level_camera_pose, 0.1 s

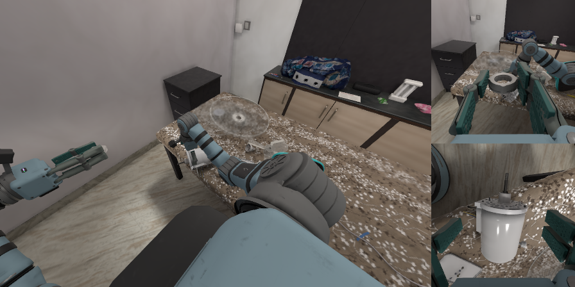R -130 568 449, -12 98 15, -45 -19 88, 120. L -349 317 259, 57 16 80, 82 -10 -56, 45. Camera 702, 0 74 67, 100 0 0
R467642362488598515455481588120 L413579315557516580582490444045

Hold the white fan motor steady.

R473643364500598521462481591120 L413579315557516580582490444037
